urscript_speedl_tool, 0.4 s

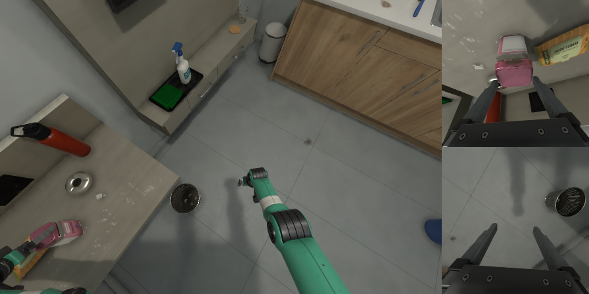R 142 848 115, 0 100 0, -100 0 2, 80. L -665 652 -98, -30 85 43, -82 0 -58, 77. Base. Camera 1560, 0 93 36, 100 0 0

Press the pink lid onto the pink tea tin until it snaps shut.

speedl(in_tool([0.000, 0.000, 0.000, 0.00, 0.00, 0.00]), a=5) # right
rq_move(0) # right
speedl(in_tool([0.006, -0.013, 0.000, -0.16, -0.17, 0.10]), a=5) # left
rq_move(51) # left
set_base([0.000, 0.000, 0.000])
